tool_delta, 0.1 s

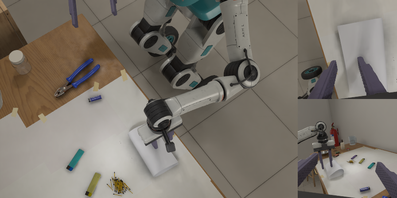R -207 1044 763, 15 7 -99, -95 29 -12, 128. L 11 1230 400, 5 100 3, -87 6 -50, 46. Camera 1280, -2 91 41, 100 3 0

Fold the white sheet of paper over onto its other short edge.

R500500500 L500504499499500500485
